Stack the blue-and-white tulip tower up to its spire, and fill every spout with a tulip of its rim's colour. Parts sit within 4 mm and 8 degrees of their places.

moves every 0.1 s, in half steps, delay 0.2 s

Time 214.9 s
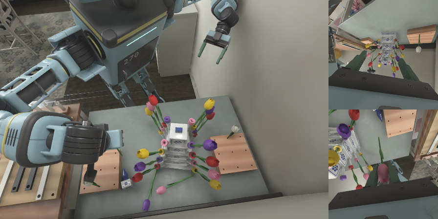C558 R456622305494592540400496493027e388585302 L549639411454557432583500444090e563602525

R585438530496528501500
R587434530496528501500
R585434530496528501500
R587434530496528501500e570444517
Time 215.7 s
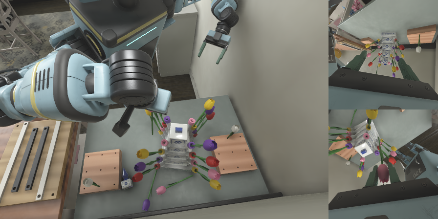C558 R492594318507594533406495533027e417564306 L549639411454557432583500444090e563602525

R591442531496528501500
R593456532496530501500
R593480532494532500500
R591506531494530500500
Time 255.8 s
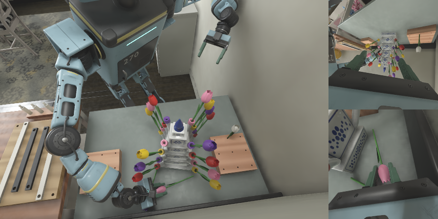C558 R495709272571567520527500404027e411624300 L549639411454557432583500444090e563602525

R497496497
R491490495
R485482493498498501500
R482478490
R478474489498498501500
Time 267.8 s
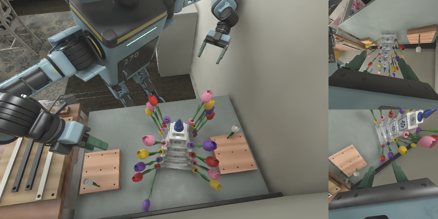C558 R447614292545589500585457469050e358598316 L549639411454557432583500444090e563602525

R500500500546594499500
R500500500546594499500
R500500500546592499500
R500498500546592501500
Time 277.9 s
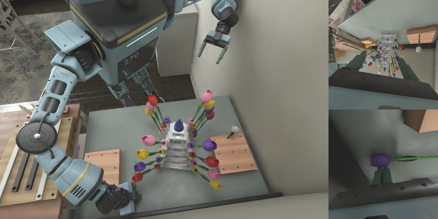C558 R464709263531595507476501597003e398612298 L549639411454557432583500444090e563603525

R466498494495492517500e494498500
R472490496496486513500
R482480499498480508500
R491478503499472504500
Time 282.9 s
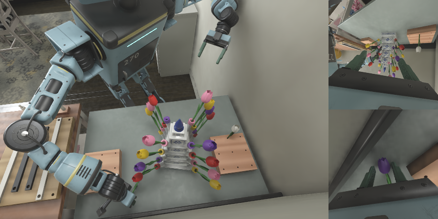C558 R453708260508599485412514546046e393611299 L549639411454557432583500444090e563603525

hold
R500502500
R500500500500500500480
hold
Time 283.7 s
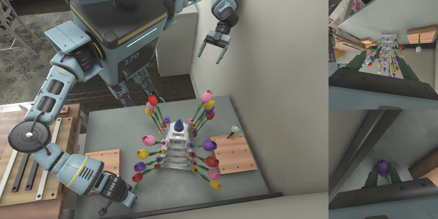C558 R453710260509599485412514545028e394612299 L549639411454557432583500444090e563603525

R500494500
R498488499498498499500
R499478498495496496500
R497472497493496496500
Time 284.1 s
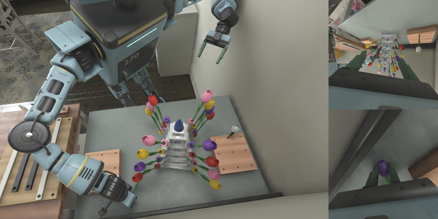C558 R453709259509598485412515545027e393611299 L549639411454557432583500444090e563603525

R495464496493496494500
R496458499492494493500
R494448498489490495500
R494436500487486494500
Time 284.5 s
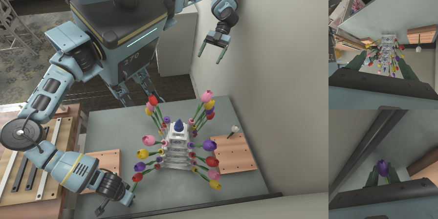C558 R452703259513597481411520541027e386609301 L549639411454557432583500444090e563603525

R493426504485482493500
R491420510483478493500
R490416514485476493500
R489416517485474495500
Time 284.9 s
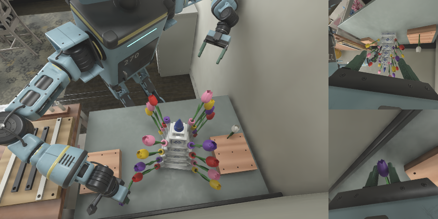C558 R451689260520594472408528528027e374605305 L549639411454557432583500444090e563603525

R490422520484470497500
R489434522484468497500
R491446524485466495500
R494452527485466493500
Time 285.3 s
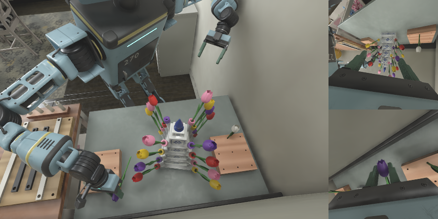C558 R448671264529590466405532505027e362604313 L549639411454557432583500444090e563603525

R498452529485466493500
R497454530487466494500
R498454529485466493500
R498454527485466495500e469514534
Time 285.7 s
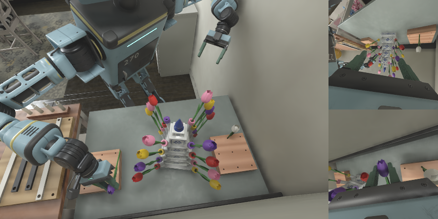C558 R447661270541584465409535477027e353604320 L549639411454557432583500444090e563603525

R502454528483466493500e473516534
R506456529484468491500e474514532
R510454530483468489500
R514458531484466491500
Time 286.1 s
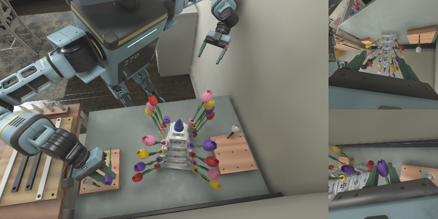C558 R447651276554578467420535451027e347607328 L549638411454557432583500444090e563603525

R516452532484466491500
R516450532483468489500
R514450531482468490500
R512450531482466490500
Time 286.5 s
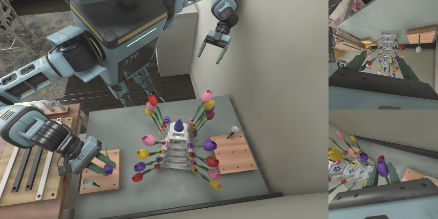C558 R449641283566570472437532429027e343609332 L549639411454557432583500444090e563603525

R514450529483468489500e495516511
R516450530483468489500
R519450533485468487500
R523454536488468484500
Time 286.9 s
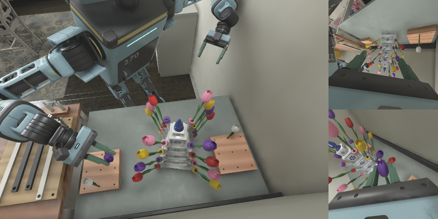C558 R452630289577561481458525413027e342611334 L549639411454557432583500444090e563602525

R525450537487468481500
R524450539486468483500
R524450539486470483500
R526450539484470483500
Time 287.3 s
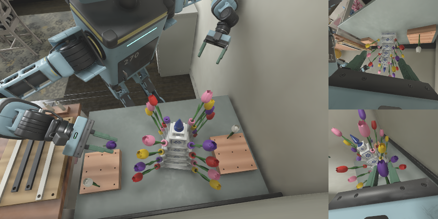C558 R457619297586550494483519403027e343612333 L549639411454557432583500444090e563603525

R528452540485470481500e513506483
R532452541485470479500e517504478
R531450543487470480500
R529452544489470480500
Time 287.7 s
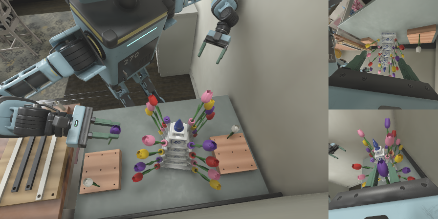C558 R462609306592539509507508401027e346612330 L549639411454557432583500444090e563602525

R528450546488472478500
R531456549489472476500
R533462550489472476500
R535466550489472476500
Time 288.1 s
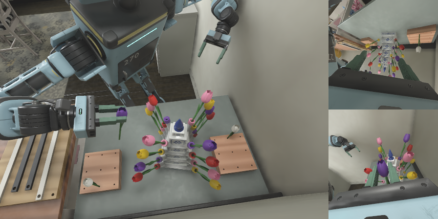C558 R469598316593526526528496404027e350609324 L549639411454557432583500444090e563603525

R536470553489472476500
R538476555490472476500
R542484556490476476500
R543492552492480477500
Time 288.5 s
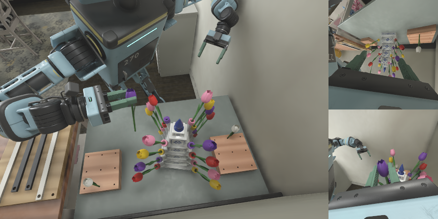C558 R476591327589513544546481413027e356604318 L549639411454557432583500444090e563603525

R528498533496486486500
R509500511
hold
hold
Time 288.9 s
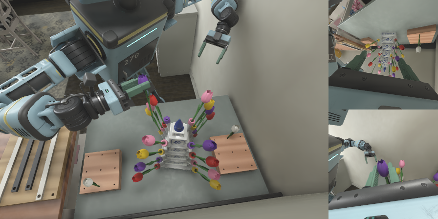C558 R484590336583504555554472421027e362599313 L549639411454557432583500444090e563603525

hold
R503502503501500498500
R507504506499498496500
R513506512499496496500
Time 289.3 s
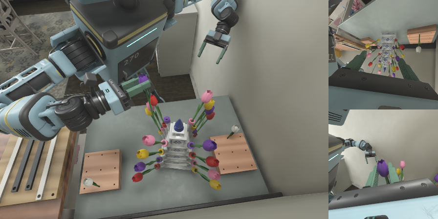C558 R483590336583504555554471421027e362599313 L549639411454557432583500444090e563603525

R516508515500496494500
R520510518500494492500
R518510518498494491500
R512508514
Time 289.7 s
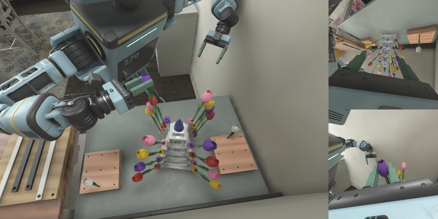C558 R486591339582500557555469422027e365597311 L549639411454557432583500444090e563603525

R508504509499496496500
R505500506
hold
hold
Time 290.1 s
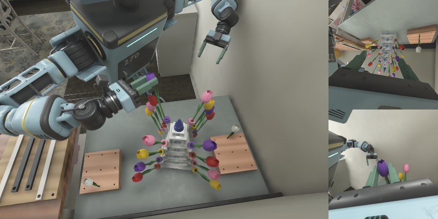C558 R489592341580497560556466424027e368596309 L549639411454557432583500444090e563603525

hold
R500502500
R502502501
R503504503502500501500
R503504505502500499500
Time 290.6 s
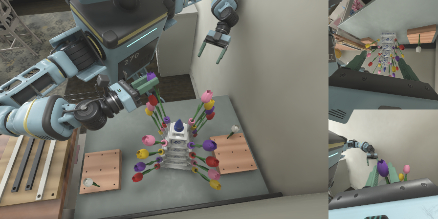C558 R489593342580497560556466424027e368596309 L549639411454557432583500444090e563603525

R503504505
R503502503
hold
hold
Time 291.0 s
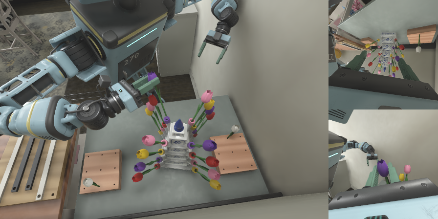C558 R490593342580496560556466424027e369596309 L549639411454557432583500444090e563603525

hold
R499502498
R499506496
R502512494
R502516492
R505520491
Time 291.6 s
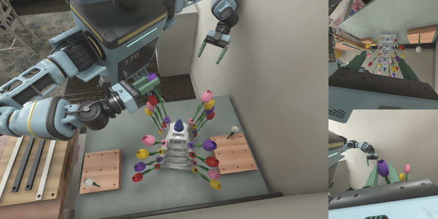C558 R490594342580496560556467424027e369597309 L549639411454557432583500444090e563603525

R505526491
R507530492
R507534492
R507532492
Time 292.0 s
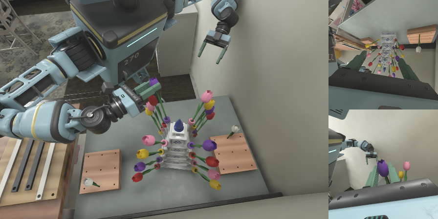C558 R491599340580496560556467424027e370598308 L549639411454557432583500444090e563603525

R507530492
R506520493
R503514497
hold
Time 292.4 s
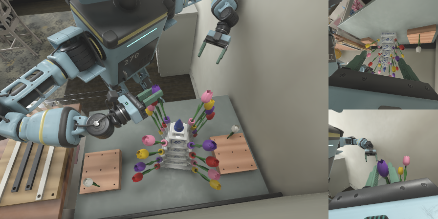C558 R492606338580496560556467424027e372599307 L549639411454557432583500444090e563603525

hold
hold
R501502498
R501504498502498501525
hold
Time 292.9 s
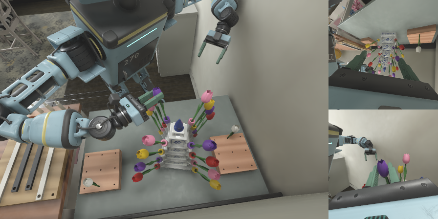C558 R493607338580496560556466424027e372599306 L549639411454557432583500444090e563603525

R502502501500500500500
R500500500
hold
hold
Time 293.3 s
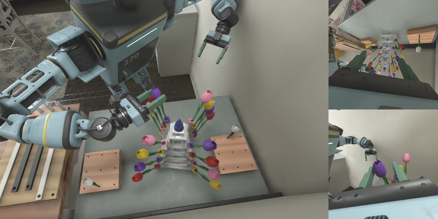C558 R493607338579495561556467424052e373599306 L549639411454557432583500444090e563603525

hold
R497500497
R492500493
R483500487
R474502482
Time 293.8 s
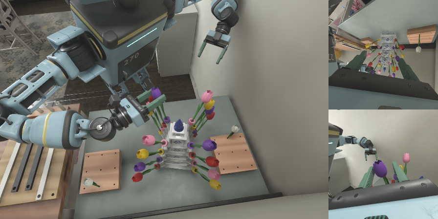C558 R492607337579495561556467424052e372599307 L549639411454557432583500444090e563603525

R466502475
R461502470500500500528
R453502463501500502500
R444502458503502505500
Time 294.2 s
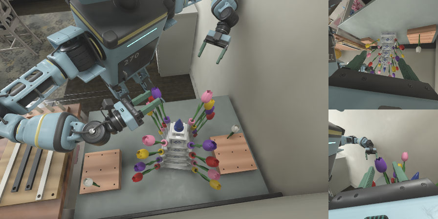C558 R486607333579495561556467424052e366601310 L549639411454557432583500444090e563603525

R437504454505506510500
R431504452510510516500
R426506453515512521500
R425506452517514526500
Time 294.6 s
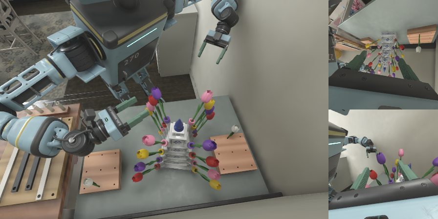C558 R474608323581498558555472421080e355605319 L549639411454557432583500444090e563603525

R426506453517514526500e457520552
R432504457515514525500
R448504466513512520500
R467504478509506513500
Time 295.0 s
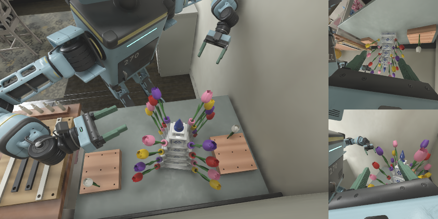C558 R458610313587507549550492414080e345608330 L549639411454557432583500444090e563603525

R484502489505502506500
hold
hold
hold
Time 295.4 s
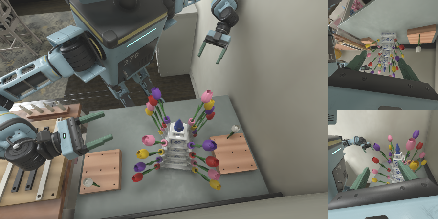C558 R451610309588512546546501411080e343608332 L549639411454557432583500444090e563603525

hold
hold
hold
hold
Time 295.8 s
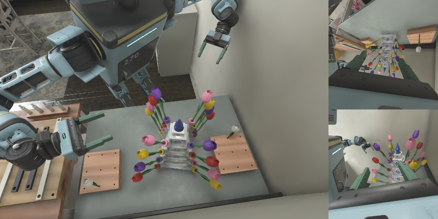C558 R451610309588512546546501411080e343608332 L549639411454557432583500444090e563603525

hold
hold
hold
hold
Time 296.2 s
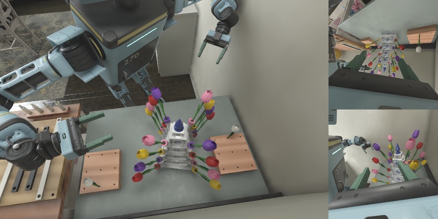C558 R451610309588512546546501411080e343608332 L549639411454557432583500444090e563603525

done
